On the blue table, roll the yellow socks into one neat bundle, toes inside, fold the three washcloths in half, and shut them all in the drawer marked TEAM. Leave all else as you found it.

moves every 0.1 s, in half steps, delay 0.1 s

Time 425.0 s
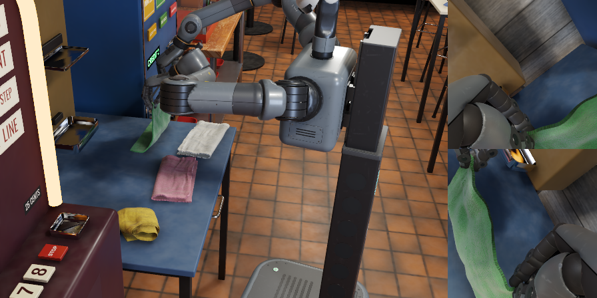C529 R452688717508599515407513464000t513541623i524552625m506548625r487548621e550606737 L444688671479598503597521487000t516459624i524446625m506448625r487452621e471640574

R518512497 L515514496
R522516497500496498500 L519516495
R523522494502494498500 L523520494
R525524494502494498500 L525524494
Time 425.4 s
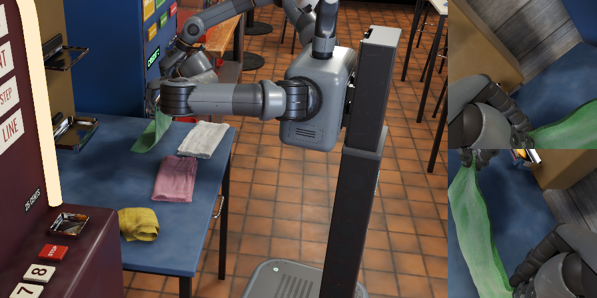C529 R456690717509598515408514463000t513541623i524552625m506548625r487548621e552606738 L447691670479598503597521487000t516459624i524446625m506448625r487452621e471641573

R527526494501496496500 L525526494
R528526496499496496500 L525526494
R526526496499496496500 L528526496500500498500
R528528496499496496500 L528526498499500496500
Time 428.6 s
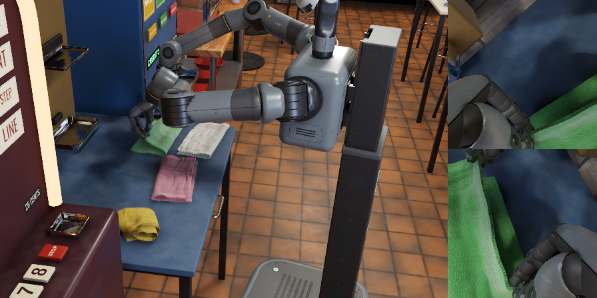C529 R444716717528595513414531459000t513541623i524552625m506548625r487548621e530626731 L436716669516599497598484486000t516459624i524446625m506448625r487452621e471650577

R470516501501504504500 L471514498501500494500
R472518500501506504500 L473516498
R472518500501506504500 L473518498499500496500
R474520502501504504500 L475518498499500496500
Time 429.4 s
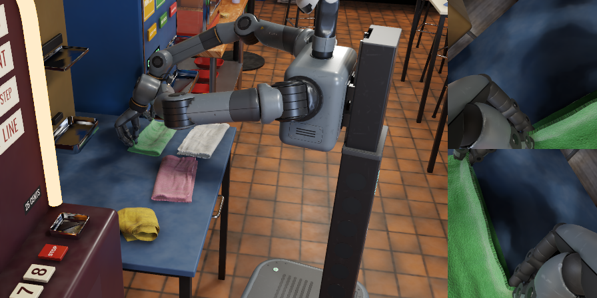C529 R433725717525596512410527465000t513541623i524552625m506548625r487548621e522637725 L426724670523597497596476487000t516458624i524446626m506448625r487452621e471654582

R492512499 L492512499500500500500
R496506501
R500502500502500502500
hold
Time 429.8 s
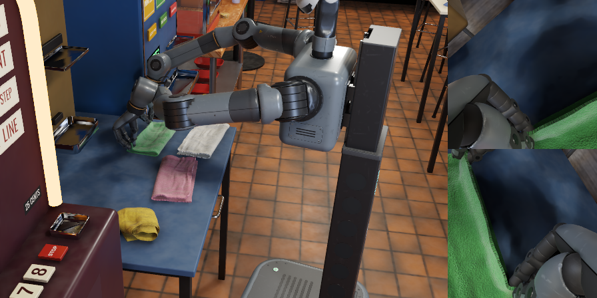C529 R431727717524596512410527466000t513541623i524552625m506548625r487548621e521641723 L424726670524597497596476486000t516458624i524446626m506448625r487452621e471655584

hold
hold
Rt508532484i498480490m500490494 L498498500t505466482i498521490m500512494
R500496502t506520491i499490495m500499498r499507501 L498496500t503478489i499511494m500504496r499493501
R500494502t504496499i501510500m500514500r498520502 L498494500t501503498i501493499m500489500r499484501
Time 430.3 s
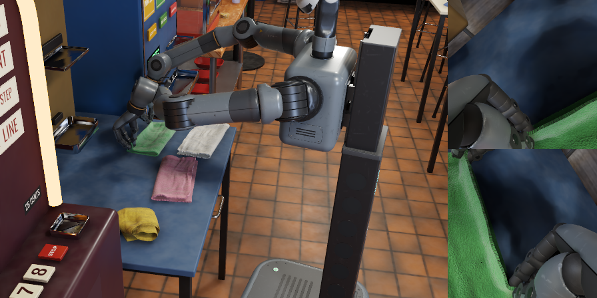C529 R431727717523596513410526466000t513541623i524552625m506548625r487548621e521640723 L424726670523597497596476486000t516458624i524446625m506448625r487452621e471655584

R500494502t502478501i502519500m500528502r497530502 L496494501t500522500i502483500m500480500r498476500
R502496502t502475501i502521500m500521501r498523500 Lt500526501i502479500m500482500r498482500
R500496502t502476500i502519499m500513499r499511498 L500496500t500523500m500485499r499492499
R500494500t501489499i501510499m500507498r500504498 L502494500t500509499i501493499m500493499r499494499
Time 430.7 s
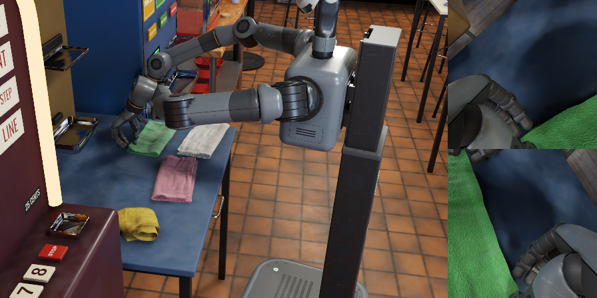C529 R431726718523596513410526466027t516526624i525568625m506571626r485574623e521640723 L423725670524597497596476487025t517473624i525432625m506431625r485431622e471655584

Rt501497500 L502494500t500501500m500497500
R500494500 L500494500
R500494500 L500494500
R500494500 L500494500
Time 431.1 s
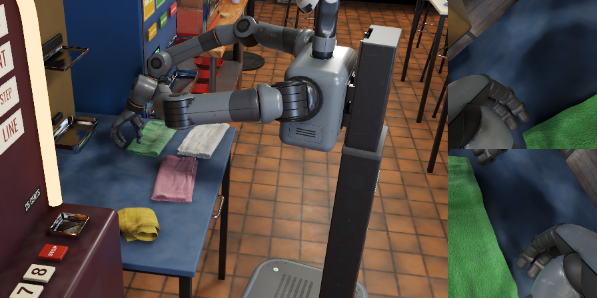C529 R431725718523596513410526466045t517516623i526578624m506577624r485578621e522639724 L424724670524597497596476486041t517482624i526425624m506425624r485425621e471655583

R502494500 L500494500
R502488500 L500488500
R502478500 L502478500
R506468499 L506468499e497476492
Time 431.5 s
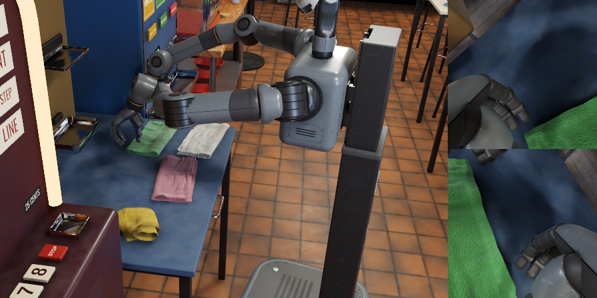C529 R431724718523596513410526466045t517516624i526578624m506578624r485578621e522638724 L424722670524597497596476486040t517482624i526425624m506425625r485425621e471654583

R510462498 L510462498e495474495
R514456498 L514456498
R520454497 L518454499
R522454499 L520454497
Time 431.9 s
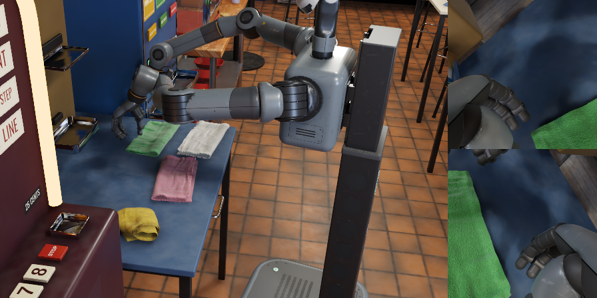C529 R433716718523596513410526466045t517516624i526578624m506578624r485578621e524631726 L426714670523597497596477486040t517482624i526425624m506425625r485425621e471649581

R524456496 L522456499500500498500
R522462497 L522462499
R518470497 L520472499
R510482498 L510484498
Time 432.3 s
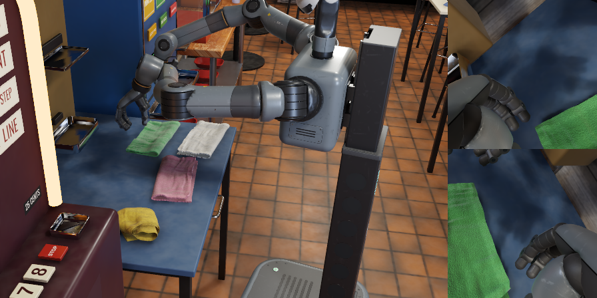C529 R438706717523596513410526466045t517516624i526578624m506578624r485578621e530621729 L431704669524597497596476486040t517482624i526425624m506425625r485425621e470645578

R504494499
L500500500
hold
R500500500 B499500500
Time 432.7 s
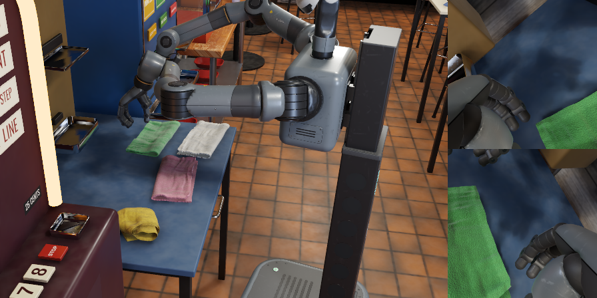C529 R439704717523596513410526466045t517516624i526578624m506578624r485578621e530620729 L431703669524597496596476486040t517482624i526425624m506425625r485425621e470645578

B493500503
B482500509
B470500516
B458499523
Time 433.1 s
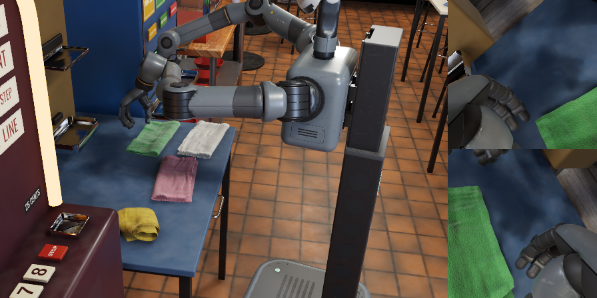C529 R442705714524596513410527464045t517516624i526578624m506578624r485578621e535621726 L435704665524597496596475488040t517482624i526425624m506425625r485425621e478645573

R507492493 B449499527
R505494495500500500500 L505494495 B442498530
L502498498 B438498530
L500500500500498500500 B437498531
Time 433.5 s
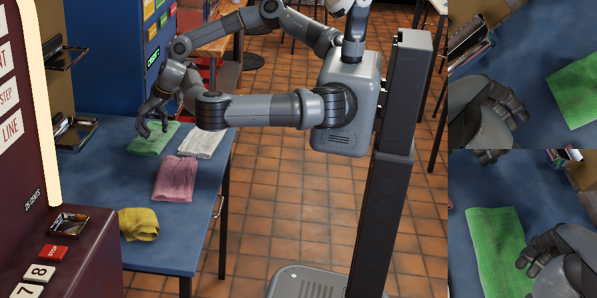C529 R455704696523596514413527458045t517516624i526578624m506578624r485578621e545621717 L451703648524597499597476494040t517482624i526425624m506425625r485425621e498645561

B438498528
B442499527
B449499524
B459499520
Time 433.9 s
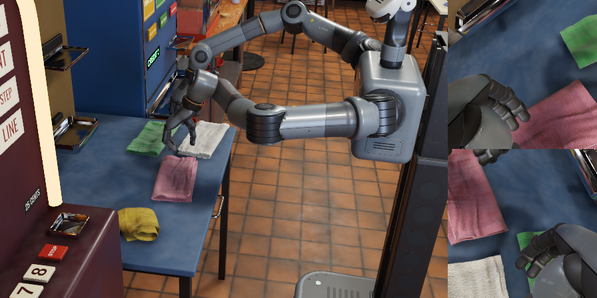C529 R475704676521596516417527450045t517516624i526578624m506578624r485578621e562621705 L475703627524597501597476504040t517482624i526425624m506425625r485425621e529645545

B471499515
R494504503 L494504503 B483500507
hold
hold
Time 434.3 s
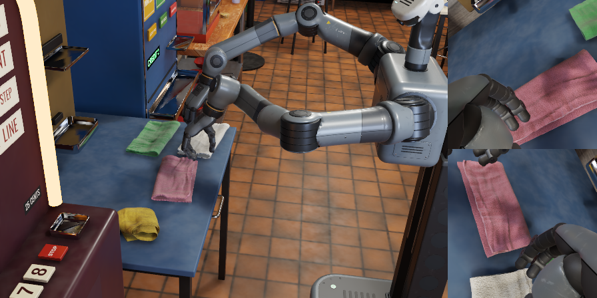C529 R486704666520596517420527447045t517516624i526578624m506578624r485578621e571621699 L489702618524597502597476509040t517482624i526425624m506425625r485425621e546645538

hold
hold
hold
hold
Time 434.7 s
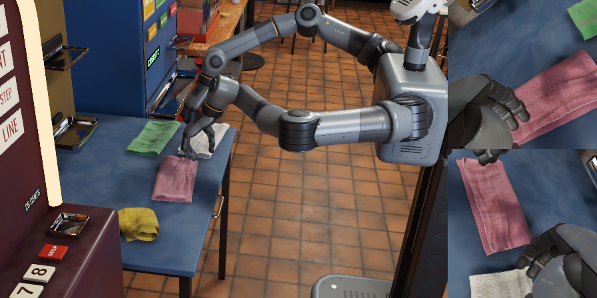C529 R485704667521596517420527447045t517516624i526578624m506578624r485578621e571621699 L488703619524597502597476509040t517482624i526425624m506425625r485425621e546645539

hold
hold
R508500497502494498500 L500498490500502502500
R519498495504488497500 L500496478500506502500
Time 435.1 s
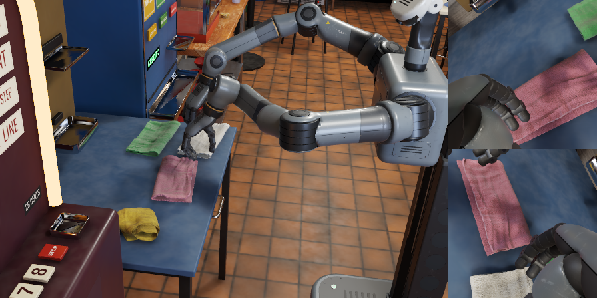C529 R485704667521596517420527447045t517516624i526578624m506578624r485578621e571621699 L488703619524597502597476509040t517482624i526425624m506425625r485425621e546645539

R529498491503480495500 L500494464501508504500
R535500488505474493500 L499492454499510506500
R542502485507470491500 L498492448499514506500
R544500485509466491500 L499492445499516506500
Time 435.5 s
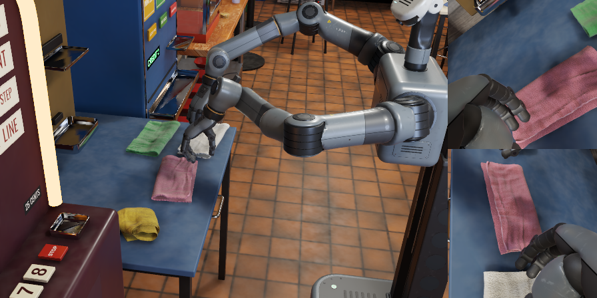C529 R491704666521595523429531437045t517516624i526578624m506578624r485578621e572620700 L487702611521598501598479503040t517482624i526425624m506425625r485425621e548644531

R544500483509464491500 L500494447501514506500
R544500481507464491500 L500494451501514506500
R541500479509466493500 L499494456499512506500
R539502480511466492500 L500496460499508506500
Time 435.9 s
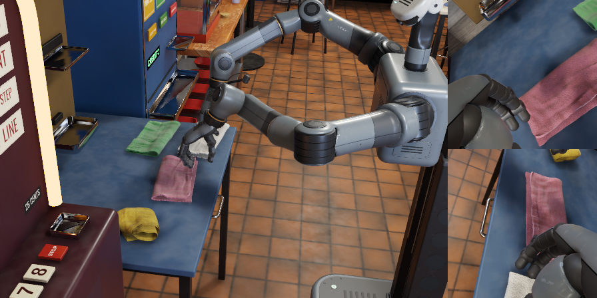C529 R500704662520592534450539423045t517516624i526578624m506578624r485578621e573618701 L487700600516599499598484492040t517482624i526425624m506425625r485425621e553643520

R537506478514466496500 L500496462501504504500e521490466
R539510476514466498500 L502498463501502504500e521488468
R538514474514466498500 L502498463501500504500
R538520474514466498500 L501498465501500504500
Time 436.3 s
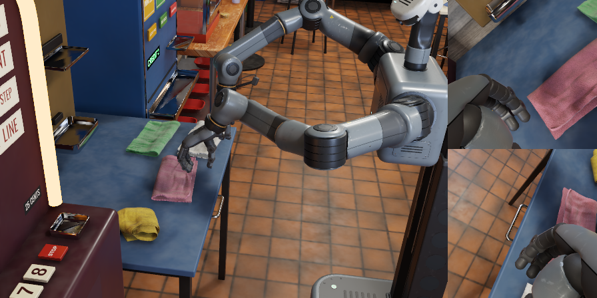C529 R508705658512588547472548417045t517516624i526578624m506578624r485578621e573614698 L487699592512599499599488488040t517482624i526425624m506425625r485425621e558641513

R536522472514466500500 L499496468501500504500
R534524470514466500500 L501498469501500504500
R533526468514466500500 L502498471501500504500
R531528469514466500500 L502498473501500504500
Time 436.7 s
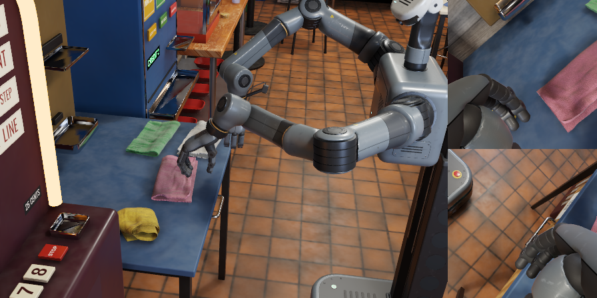C529 R516710652499582557494557418045t517516624i526578624m506578624r485578621e571613694 L487699585508600499599491488040t517482624i526425624m506425625r485425621e562640508

R529530469514466500500 L502498475501500504500
R528530471516466499500 L502498477501500504500
R524528472516466499500 L503500479499500504500
R522528470514466500500 L501500482499500504500
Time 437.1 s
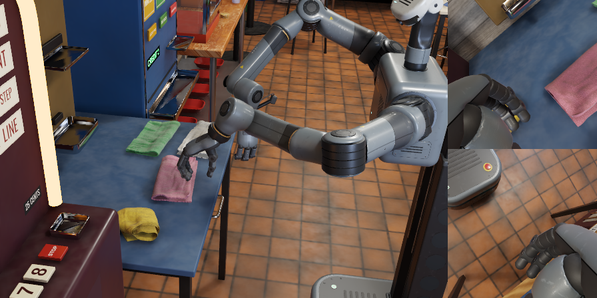C529 R522716646483575564515566426045t517516624i526578624m506578624r485578621e568612686 L487699579505600500599495488040t517482624i526425624m506425625r485425621e566640504

R520528471513466504500 L501500484
R518528473511466508500 L502498486
R518526473510466511500 L502500488500500502500
R516526473508468513500 L500500488
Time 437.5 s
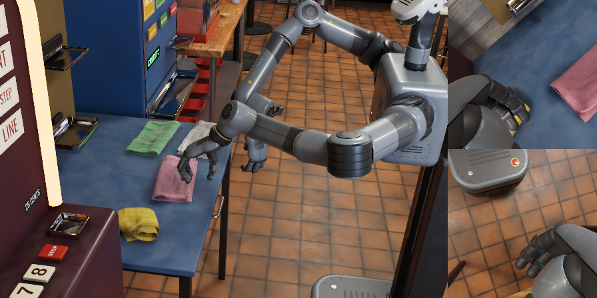C529 R526723639462567564532575441045t517516624i526578624m506578624r485578621e565612674 L487698575503600499599497488040t517482624i526425624m506425625r485425621e569639501

R516530473508466513500 L500500488
R514530473510466513500e498496439 L500500488
R516530471510466513500 L500500490500500502500
R514530471510466513500 L502500489
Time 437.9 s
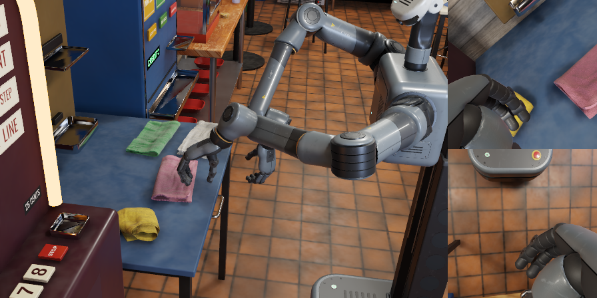C529 R528729633440558556537582456045t517516624i526578624m506578624r485578621e564612662 L487699573502600499599498488040t517482624i526425624m506425625r485425621e570639500

R514530473510468513500 L502500489
R510532474508468513500e500516447 L501502492
R510534472508466513500e493532467 L501502492500500502500
R510534472510466513500e487544484 L501502492
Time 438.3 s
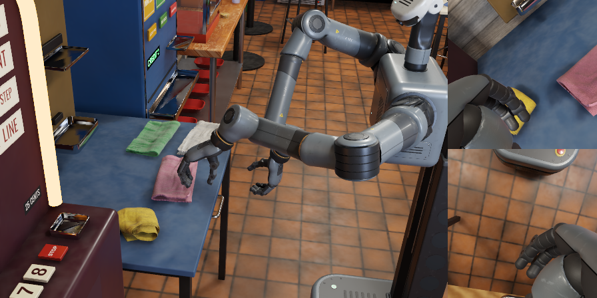C529 R530734628425549544538587469045t517516624i526578624m506578624r485578621e564614652 L487699571502600500599498488040t517482624i526425624m506425625r485425621e571639499

R508532472510466513500e485550496 L501502494
R504532473510466513500e486552500
R502532475508470513500e489550496 L500502498
R502530477508472511500e491546497 L500502498500500502500
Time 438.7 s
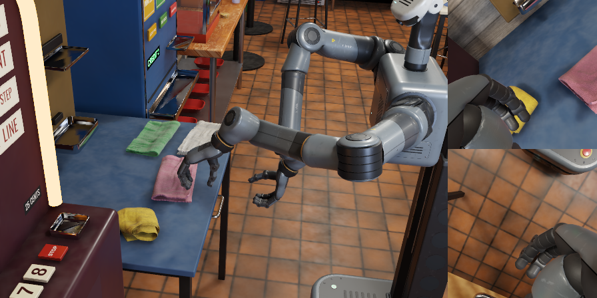C529 R530742620410537524535593488045t517516624i526578624m506578624r485578621e561627650 L487699569501600500599499488040t517482624i526425624m506425625r485425621e572639498

R501522484506478509500e494536501 L502502498
R500514488505484505500e496522503
R501508494503492504500
hold
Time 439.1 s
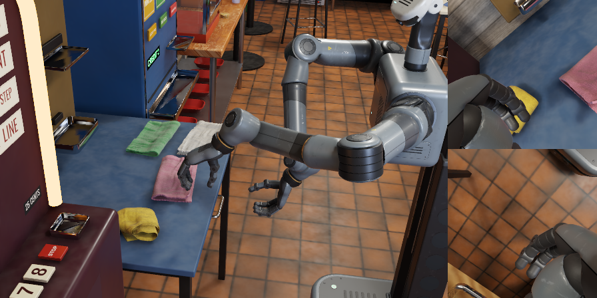C529 R530746616406531512531595496045t517516624i526578624m506578624r485578621e560633650 L487700569500600500599500488040t517482624i526425624m506425625r485425621e573639498

hold
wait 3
L500498502
hold
hold
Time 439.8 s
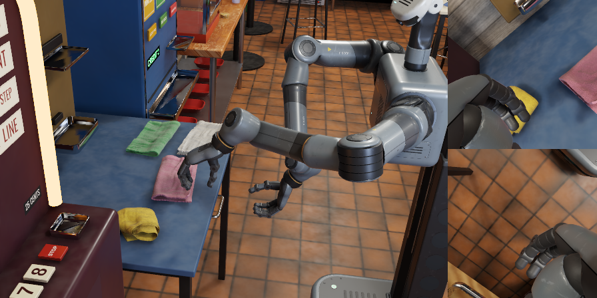C529 R530747616405530512530595496045t517516624i526578624m506578624r485578621e560633650 L487700569500600500599500488040t517482624i526425624m506425625r485425621e573639498

hold
R492504503t500504500i500496500m500495500r500495500e497510509
R483510507e495518519
R471518509t500504500i500496500m500496500e493526532
R463522510t500505499i500499500m500501500r500499500e492538540
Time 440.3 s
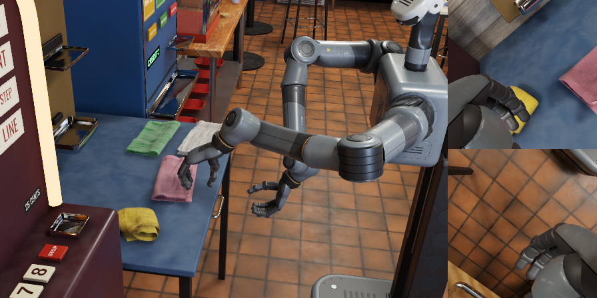C529 R528748617405530512530595496038t517519624i526575624m506573624r485574621e559636653 L487700569500600500599500488040t517482624i526425624m506425625r485425621e573639498

R457524513t501512498i500495500m500498500e494546550
R454524513t500501500i500500501m500499500e497548545 Le498498502
R450524514t500506500i500496500m500497500e499536533
R449522510t499494501i500501500m500501500
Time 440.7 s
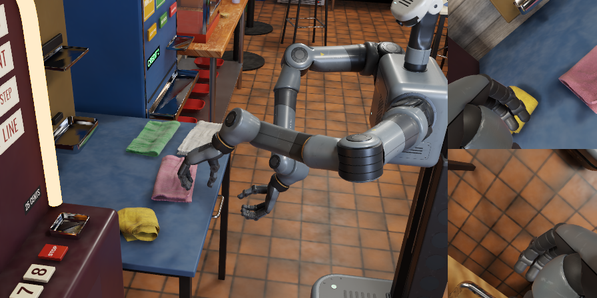C529 R518753620406531512530595496030t517526623i526572625m506572624r485573621e558645662 L487699569500600500599500488040t517482624i526425624m506425625r485425621e573638498

R451522508
R448518506
R452516506t500497500e503528508
R459514507e504532515
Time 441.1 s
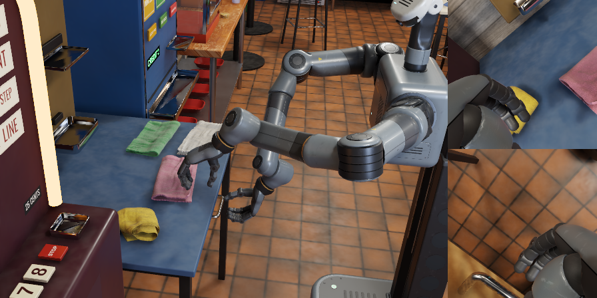C529 R507758621405530512530595496035t516522623i526573624m506573624r485573621e559651663 L487699569500600500599500488040t517482624i526425624m506425625r485425621e573638498

R467510507e504524512
R476508504
R488502500
L500500500
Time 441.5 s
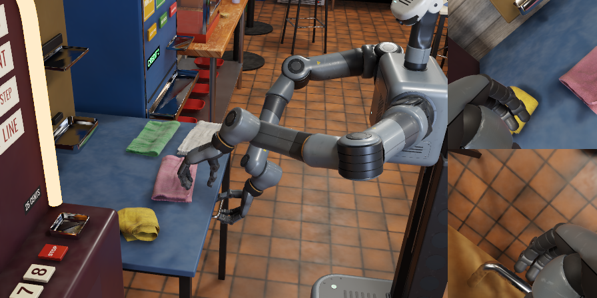C529 R500760622405530512530595496036t516520623i526573624m506573624r485573621e559655664 L487700569500600500599500488040t517482624i526425624m506425625r485425621e573638498

R500500500
R500500500
Rt500503500i500498500m500498500r500497500
Rt500505500i500496500m500495500r500495500
Ri500496500
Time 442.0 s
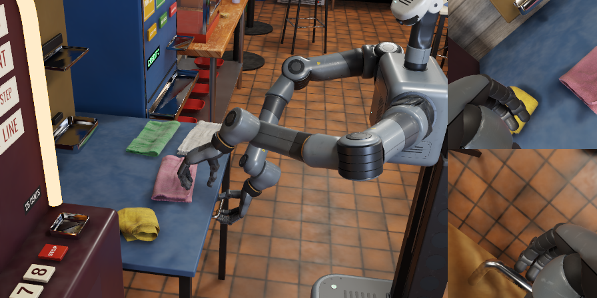C529 R500760622405530512530595496034t516522623i526572624m506572624r485572621e559655664 L487700569500600500599500488040t517482624i526425624m506425625r485425621e573638498

Rt500504500i500496500m500495500r500495500
Rt500504500i500496500m500495500r500495500
Ri500496500m500495500r500495500
Rt500503500i500496500m500495500r500495500
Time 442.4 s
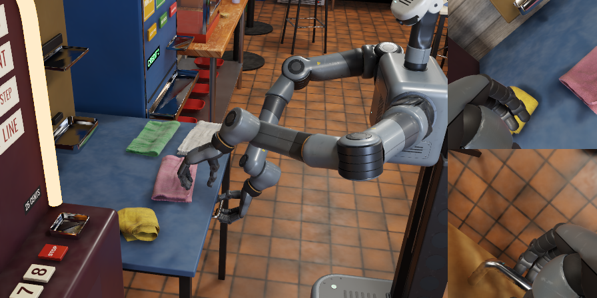C529 R500760622405530512530595496023t517527623i525567624m506566624r486566621e559655664 L487700569500600500599500488040t517482624i526425624m506425625r485425621e573638498

Rt500504500i500496500m500495500r500495500
Rt500504500i500496500m500495500r500495500
Rt500504500i500496500m500495500r500495500
Rt500504500i500495500m500495500r500495500
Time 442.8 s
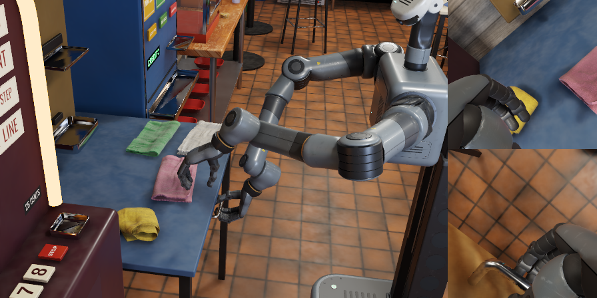C529 R500760622405530512530595496015t517530623i525563625m506561625r486561621e559655664 L487700569500600500599500488040t517482624i526425624m506425625r485425621e573638498

Rt500504500i500495500m500495500r500495500
Rt500504500i500495500m500495500r500495500
Rt500504500i500495500m500495500r500495500
Rt500504500i500495500
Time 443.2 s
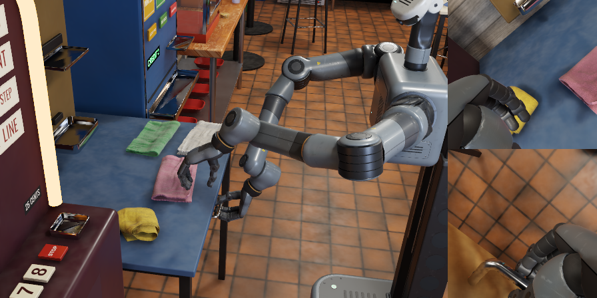C529 R500760622405530512530595496004t517535623i524557625m506555625r487555621e559655664 L487700569500600500599500488040t517482624i526425624m506425625r485425621e573638498

Rt500502499i500499499m500499499r500496500
Rt502512495i500495497m500498498
Rt503523490i499489495m500495497
Rt504530485i499485493m500493496
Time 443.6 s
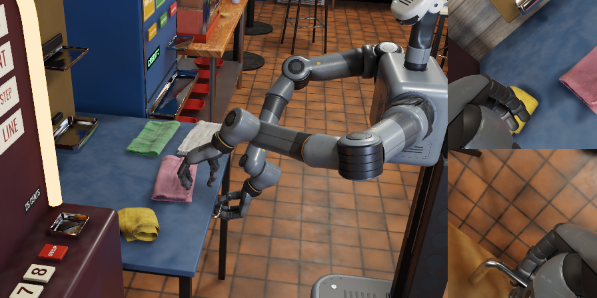C529 R500760622405530512530595496000t517539622i524552623m506551623r487550621e559655664 L487700569500600500599500488040t517482624i526425624m506425625r485425621e573638498

hold
Rm500495497
Rr500499500
R510504498i499487494
R514506498t505526487
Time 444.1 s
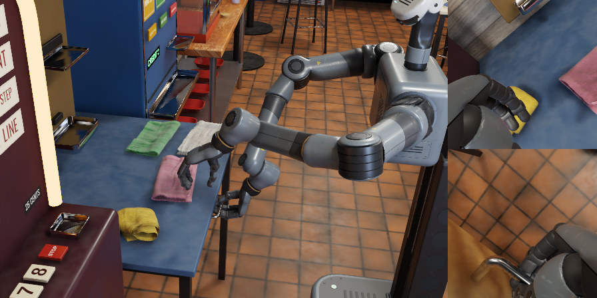C529 R499760622405530512530595496000t516542621i524550623m506549622r487549621e559655665 L487700569500600500599500488040t517482624i526425624m506425625r485425621e573638498

R520506497m500495497r500495497
R528506496t505527487
R534506495
R538504494m500495498r500497499
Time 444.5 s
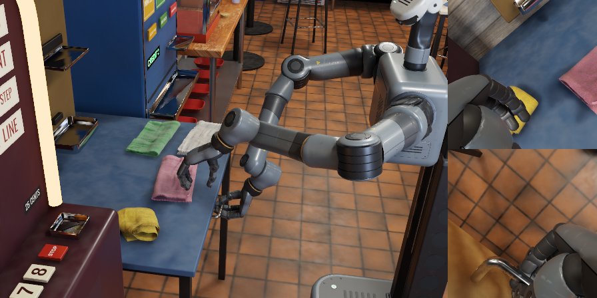C529 R501760622405530512530595496000t516541622i524549623m506548622r487548620e559654665 L487700569500600500599500488040t517482624i526425624m506425625r485425621e573638498

R538504494r500498499
R540506494t506528486i499487493
R540506494m500494497r500497499
R538504494
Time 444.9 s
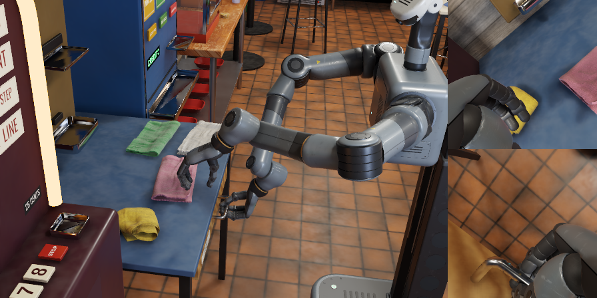C529 R506760622405530512530595496000t516541622i524549622m506548622r487548621e559654665 L487700569500600500599500488040t517482624i526425624m506425625r485425621e573638498

R530504495
Rr500496498
hold
hold
R524506496
